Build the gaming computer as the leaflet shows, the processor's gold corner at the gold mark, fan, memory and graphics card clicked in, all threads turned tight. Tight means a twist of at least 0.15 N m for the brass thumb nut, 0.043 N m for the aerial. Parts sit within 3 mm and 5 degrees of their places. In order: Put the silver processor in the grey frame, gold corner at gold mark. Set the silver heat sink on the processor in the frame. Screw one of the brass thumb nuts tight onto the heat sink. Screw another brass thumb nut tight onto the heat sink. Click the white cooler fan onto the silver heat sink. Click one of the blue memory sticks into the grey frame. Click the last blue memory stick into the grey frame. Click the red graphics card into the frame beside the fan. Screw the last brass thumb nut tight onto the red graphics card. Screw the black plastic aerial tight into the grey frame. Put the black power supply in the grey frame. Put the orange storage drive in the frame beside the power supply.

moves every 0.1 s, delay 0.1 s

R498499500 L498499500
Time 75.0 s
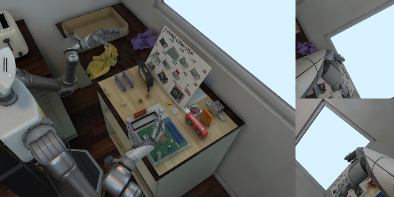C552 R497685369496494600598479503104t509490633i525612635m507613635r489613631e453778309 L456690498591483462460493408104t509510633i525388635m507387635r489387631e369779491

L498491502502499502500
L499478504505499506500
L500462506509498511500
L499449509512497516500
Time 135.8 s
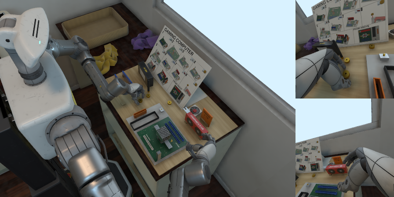C552 R555733375471565571593500538063t512511634i525590635m507590635r489543571e507679254 L490773461523597488453500412024t514477634i516421635m507452581r489457572e402711504

L499500500
Lt500498500i500501500
Lt501495500i500504500
hold
Lt501496500i500504500
Lt501496500i500504500
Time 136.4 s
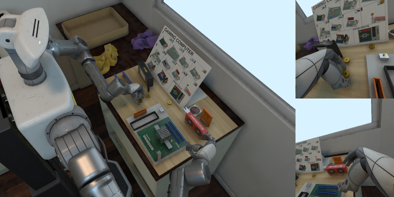C552 R555733375471565571593500538063t512511634i525590635m507590635r489543571e507679254 L490773461523597488453500412018t515472634i517424635m507452581r489457572e402711504

Li500504500
Lt501496500i500505500
Li500505500
Lt501496500i500505500
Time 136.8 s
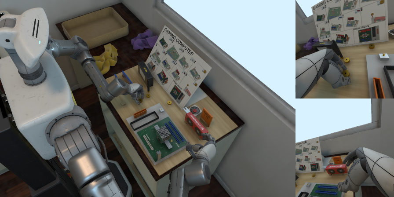C552 R555733375471565571593500538063t512511634i525590635m507590635r489543571e507679254 L490773461523597488453500412011t515468634i517429636m507452581r489457572e402711504

Lt500498499i500503499
Lt500492497i501509497m500501497r500500498
Lt501485495i502515495r500500497
Lt501483495i502515495m500500496r500500497
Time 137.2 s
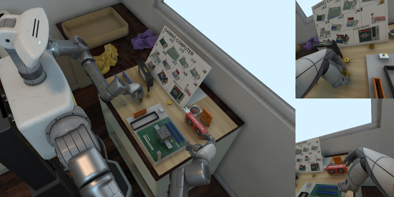C552 R555733375471565571593500538063t512511634i525590635m507590635r489543571e507679254 L490773461523597488453500412009t516468634i517432635m507453579r489457571e402711504

Lt501484495m500500496r500500497
Lt501484495r500500497
Lt501485495i503515495m500500497r500500497
Lt501485496m500500497r500500497
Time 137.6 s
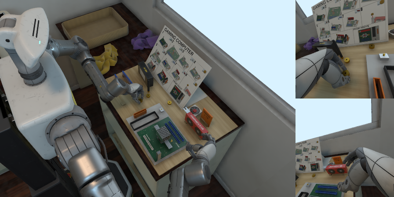C552 R555733375471565571593500538063t512511634i525590635m507590635r489543571e507679254 L490773461523597488453500412008t516466633i516432635m507453575r489456566e402711504

L499497500t501485496m500500497r500499497
L499488499t501485496m500500497r500499497e504495504
L500478497500501500500t501485495m500500497r500499497e507492505
L506472485500505500500t501485495m500500497e515492502
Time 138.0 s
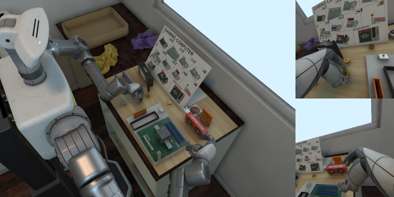C552 R555733375471565571593500538063t512511634i525590635m507590635r489543571e507680254 L490770461523597488453500412008t516467634i518432635m507453571r489456563e404710505

L512471472500509500500t501485495m500499498r500499498e525495497
L518477461500512500500t501485495r500498499e533499492
L521484454500515500500t501485495e537502487
L522489450500516500500t501485496e539502484
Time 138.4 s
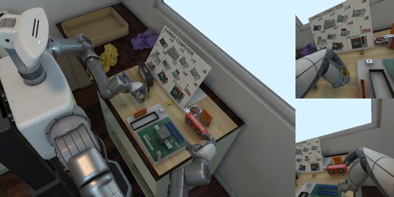C552 R555733375471565571593500538063t512511634i525590635m507590635r489543571e507680254 L497760448521597485441500419008t516466633i517432635m507452568r489454560e416709502

L522492450500516500500t501485496e538501482
L522494451499516500500t501485496e537500480
L521496451499516500500t501485495e535499480
L519497456499515499500t501485495e531499480
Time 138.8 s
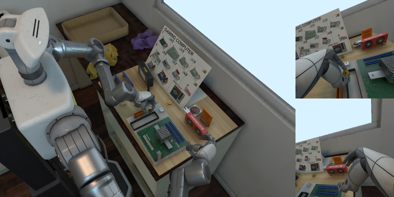C552 R555733375471565571593500538063t512511634i525590635m507590635r489543571e507680254 L506757426516597480424500436008t516467634i518432635m507452568r489453560e432710493

L516498463499512499500t501485495e526498483
L510502475500508499500t501485495
L505505486500505500500t501485495
L502504495t501485495
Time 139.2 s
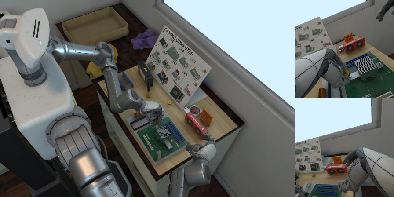C552 R555733375471565571593500538063t512511634i525590635m507590635r489543571e507680254 L512758412514597479415501448008t516466633i518432635m507452568r489453560e440710487

Lt501485496
L498499501499500499500t501485496
Lt501485496
L499499500t501485495
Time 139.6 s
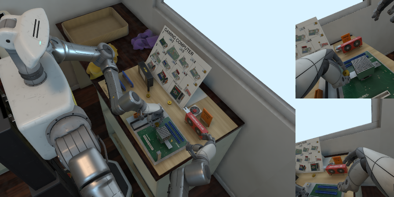C552 R555733375471565571593500538063t512511634i525590635m507590635r489543571e507680254 L513758411514596478414500449008t516467634i518432635m507452568r489453560e440710487

Lt501485495
Lt501485495
Lt501485495
Lt501485495
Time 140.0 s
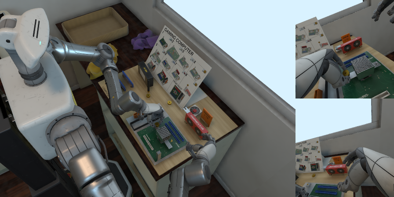C552 R555733375471565571593500538063t512511634i525590635m507590635r489543571e507680254 L513758411514596477414500449008t516466633i518432635m507452568r489453560e440710487

L498501500t501485495
L498503500500500501500t502485496
L498504500
L499504500500501500500
L498504500
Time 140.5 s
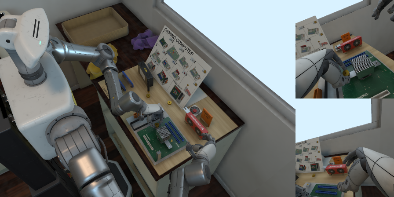C552 R555733375471565571593500538063t512511634i525590635m507590635r489543571e507680254 L513760411513597477414500449008t516467634i518432635m507452568r489453560e440710487

L498504501
L498505500
L499505500
L499505500
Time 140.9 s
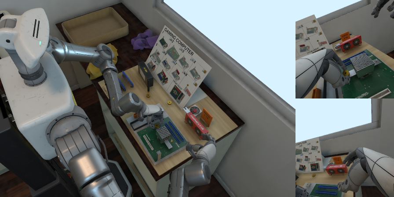C552 R555733375471565571593500538063t512511634i525590635m507590635r489543571e507680254 L513762411513597477413500450008t516467634i518432635m507452568r489453560e439711486

L499504500
hold
hold
L499500500
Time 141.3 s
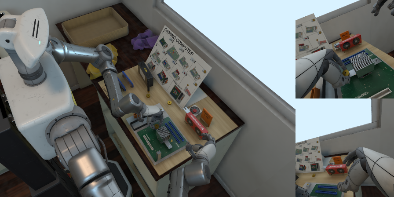C552 R555733375471565571593500538063t512511634i525590635m507590635r489543571e507680254 L513763411513597477413500450008t516467634i518432635m507452568r489453560e438712486

L498499500
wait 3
Lt501492498i500507498
L499500500t500501500i500501500
Li501500500
Lt500501500i501500500
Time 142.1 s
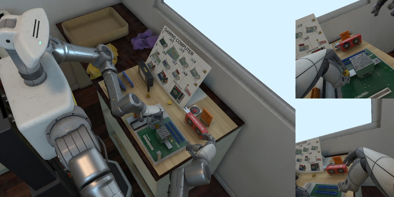C552 R555733375471565571593500538063t512511634i525590635m507590635r489543571e507680254 L513763411513597477413500450011t516468634i518431635m507452568r489453560e438712486

Lt500501500i500499500
Lt500501500
Lt500501500i500499500
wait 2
Lt500502500m500501505r500502504
Li499499500m500502508r500503507
L492499503m499501508r500503507e498497504
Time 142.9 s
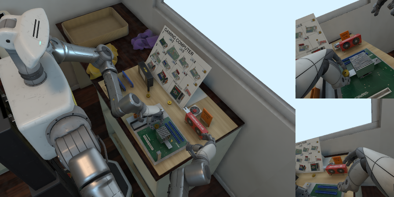C552 R555733375471565571593500538063t512511634i525590635m507590635r489543571e507680254 L513763411513597477413500450014t515471634i517429635m507453573r489455564e438712486

L481499506i499499500m499500506r500501506
L482499503i499500500m500500502
L497500494m500500502
L508500484i500505499
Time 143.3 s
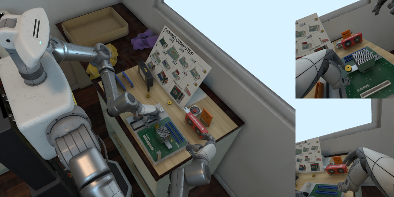C552 R555733375471565571592500538063t512511634i525590635m507590635r489543571e507680254 L508763412513597478414500450017t515471634i515423636m507454578r489457570e436712488

L509499477500500500500i501506499e517504481
L512499483i502510499e516500486
L522499501i502512498e513493496
L520498516i501505499e505490506
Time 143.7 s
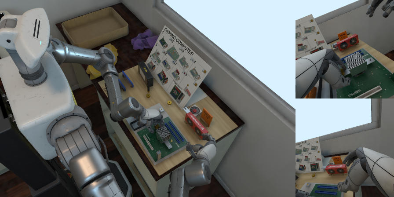C552 R555733374471565571593500538063t512511634i525590635m507590635r489543571e507680254 L515763407513597478414500450014t515471634i517429635m507454579r489456570e442712483

L502499520i500499500m500499501r500500501e494493512
L490499520i499497501e488496515
L489499523e486495517
L486499516t501493499e488497513
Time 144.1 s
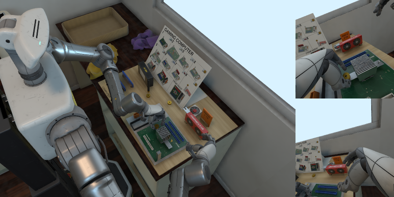C552 R555733375471565571593500538063t512511634i525590635m507590635r489543571e507680254 L514763415513597477414500450021t514477635i516428636m507453580r489456571e438710489

L476500498t501492500e489505503
L479500485t500498500
L496499481
L508499481t500501500
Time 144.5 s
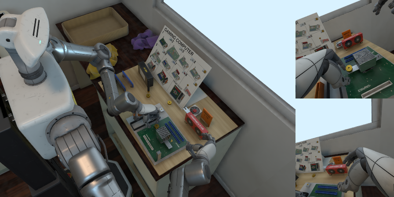C552 R555733375471565571592500538063t512511634i525590635m507590635r489543571e507679254 L508763412513597478414500449016t515470634i515423636m507453580r489456571e436712488

L509499477t500501500
L512500485i502509499e516500487
L522499502i502510498e514492497
L519498515i501504499e506489506
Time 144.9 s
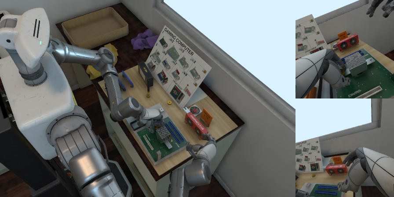C552 R555733375471565571593500538063t512511634i525590635m507590635r489543571e507680254 L515763407513597478414500450015t515471634i517428635m507453580r489456571e442712483

L501499519i500499500
L490499520
L490499523i499498500
L486499516t501493499
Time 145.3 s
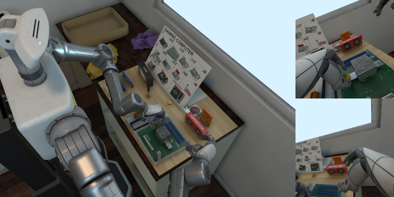C552 R555733375471565571593500538063t512511634i525590635m507590635r489543571e507680254 L514763414513597477414500450021t514477635i517428635m507453580r489456571e438710488

L476500499t501492499e490504504
L479500485t501497499e499507494
L496499481t500501500e509506487
L508499481e515504484
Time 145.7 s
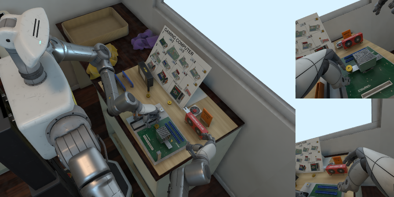C552 R555733375471565571592500538063t512511634i525590635m507590635r489543571e507679254 L508763412514597478414500449016t515470634i515423635m507453580r489456571e436712488

L509499477i501504500e516504481
L512500485i502508499e514501486
L522499502i501510499e512493496
L519498515i500504500
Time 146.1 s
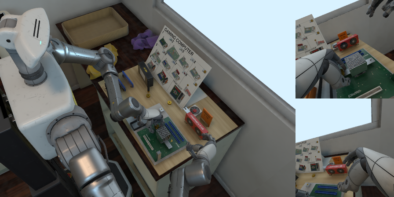C552 R555733375471565571593500538063t512511634i525590635m507590635r489543571e507680254 L515763407513597478414500450015t515472634i517428635m507453580r489456571e442712482

L501499519i499500500
L489499520
L489499523t501496500i500499500
L486500516t501493499e489496513
